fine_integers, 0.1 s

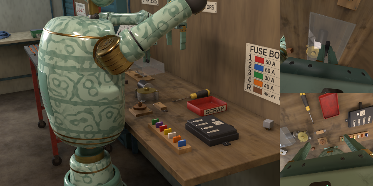R 411 -21 1153, 0 0 -100, 0 -100 0, 110. L 418 320 1019, 0 1 -100, 100 1 0, 11. Base. Camera -285 -1334 1444, 35 88 -32, 92 -39 -5
41116,-2087,115259,-31413,3,32,11000,41799,31990,101900,-22099,-22315,-121,1122,0,0,0

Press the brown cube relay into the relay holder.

41140,-2100,115249,-31415,1,14,11000,40928,31786,101896,-22189,-22170,-19,0,4,15,0
